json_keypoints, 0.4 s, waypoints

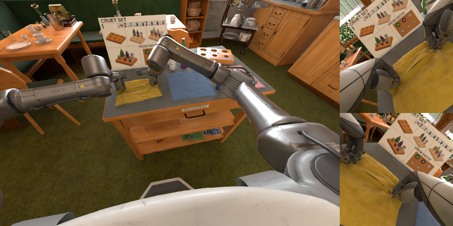R 684 -9 822, 0 0 -100, 99 14 0, 0, tips 21 64 130, 25 74 136, 7 77 134, -11 72 131. L 662 173 822, 0 0 -100, -100 0 0, 0, tips 21 -62 130, 25 -76 135, 7 -71 134, -11 -72 131. Base. Camera 130 -12 1254, 61 -10 -79, -17 -99 0
{"right": {"points": [683.6, -8.9, 941.8, 673.8, -10.2, 821.8, 693.6, -7.4, 821.8], "thumb": [21.1, 63.8, 129.9], "index": [25.0, 73.5, 135.5], "middle": [6.8, 77.0, 134.1], "ring": [-10.8, 72.1, 130.8]}, "left": {"points": [662.3, 173.9, 942.4, 652.3, 173.4, 822.4, 672.3, 173.4, 822.4], "thumb": [20.7, -62.0, 130.4], "index": [24.8, -76.1, 134.6], "middle": [6.8, -70.7, 134.3], "ring": [-11.3, -71.7, 131.2]}, "base": [0.0, 0.0, 0.000]}

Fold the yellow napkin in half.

{"right": {"points": [684.9, -9.1, 956.3, 673.5, -10.2, 836.4, 693.3, -7.4, 836.2], "thumb": [22.1, 81.1, 120.0], "index": [22.9, 55.3, 129.5], "middle": [6.1, 74.9, 133.2], "ring": [-10.8, 73.0, 131.0]}, "left": {"points": [662.5, 174.5, 956.9, 652.4, 174.1, 836.9, 672.4, 174.1, 836.9], "thumb": [21.9, -80.6, 120.1], "index": [23.7, -62.1, 131.5], "middle": [6.6, -64.6, 132.0], "ring": [-11.3, -70.7, 131.2]}, "base": [0.2, -0.2, 0.000]}
